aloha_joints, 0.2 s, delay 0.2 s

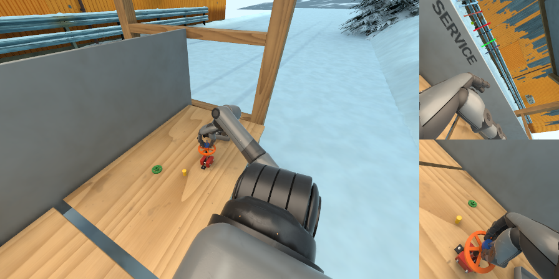R joints -12 40 38 96 64 -79 -38, 395 -610 144, 0 1 -100, 98 19 0, 19, tips 16 29 123, 25 63 124, 6 66 125, -13 40 62. L joints 10 61 35 121 98 -59 99, 533 320 628, 31 -95 10, -92 -27 30, 96, tips 17 13 122, 29 -106 123, 6 -107 125, -18 -107 121. Torso joints 782. Base. Head -62 41. Camera 90 -74 706, 36 -67 -65, -88 -47 0
[0.179, 1.070, 0.614, 2.118, 1.709, -1.030, 1.719, 1.00, 0.017, 0.013, 0.122, 0.029, -0.106, 0.123, 0.006, -0.107, 0.125, -0.018, -0.107, 0.121, -0.212, 0.697, 0.661, 1.681, 1.119, -1.382, -0.658, 0.20, 0.016, 0.029, 0.123, 0.025, 0.063, 0.124, 0.006, 0.066, 0.125, -0.013, 0.040, 0.062, 0.782, 0.000, 0.000, 0.000, -1.077, 0.707]

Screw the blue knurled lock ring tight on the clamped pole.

[0.179, 1.070, 0.611, 2.119, 1.706, -1.027, 1.720, 1.00, 0.017, 0.013, 0.122, 0.029, -0.106, 0.124, 0.006, -0.107, 0.125, -0.018, -0.107, 0.121, -0.184, 0.442, 0.561, 1.884, 0.320, -1.310, 0.297, 0.04, 0.019, 0.049, 0.117, 0.024, 0.054, 0.122, 0.006, 0.055, 0.121, -0.013, 0.040, 0.059, 0.782, 0.000, 0.000, 0.000, -1.076, 0.707]
